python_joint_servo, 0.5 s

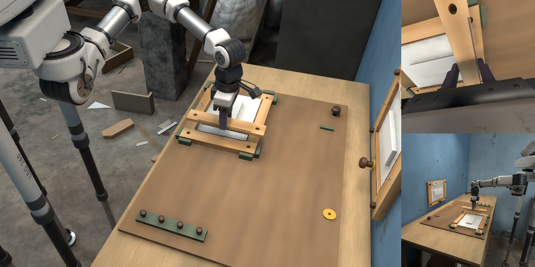R joints -73 108 94 121 75 78 -31, 642 90 935, -2 0 -100, -25 -97 1, 44. Torso joints 636. Base. Camera 652 -685 1594, -8 73 -68, 100 9 -2
arm.servo_j([-1.277, 1.886, 1.634, 2.105, 1.312, 1.369, -0.539])
arm.gripper.move(0.044)
torso.move(0.636)
base.move(0.000, 0.000, 0.000)

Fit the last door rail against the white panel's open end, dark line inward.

arm.servo_j([-1.407, 1.836, 1.667, 1.819, 1.334, 1.444, -0.130])
arm.gripper.move(0.032)
torso.move(0.634)
